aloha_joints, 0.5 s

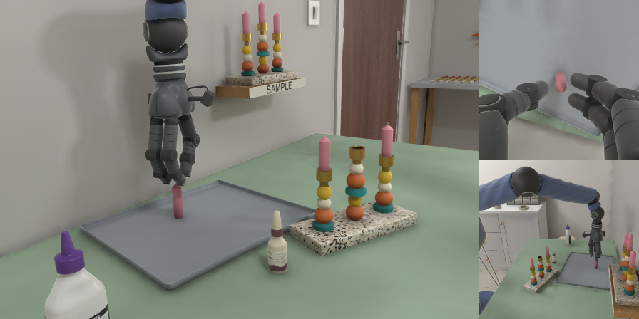R joints 114 29 -129 82 -67 25 47, 899 -276 102, -2 0 -100, -5 100 0, 27, tips 0 -25 176, 15 24 178, -15 24 178. Torso joints 473. Base. Camera 461 391 343, 40 -87 -27, -91 -41 -4
[1.986, 0.507, -2.253, 1.426, -1.166, 0.430, 0.828, 0.17, 0.000, -0.025, 0.176, 0.015, 0.024, 0.178, -0.015, 0.024, 0.178, 0.473, 0.000, 0.000, 0.000]

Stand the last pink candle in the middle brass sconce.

[1.954, 0.510, -2.228, 1.408, -1.169, 0.399, 0.817, 0.18, 0.000, -0.025, 0.176, 0.015, 0.024, 0.178, -0.015, 0.024, 0.178, 0.474, 0.000, 0.000, 0.001]
